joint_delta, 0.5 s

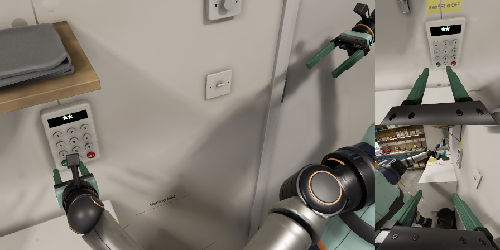R joints 59 32 -18 112 -65 88 -9, 357 -55 1249, -12 91 -39, 98 4 -20, 80. L joints 117 118 -106 96 -68 36 -36, 416 624 1118, 94 1 -34, 1 -100 0, 45. Torso joints 387. Camera -270 638 1752, 71 -33 -62, -43 -90 -1

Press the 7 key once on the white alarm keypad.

R499500500501499500499500 L477563615543496596524535
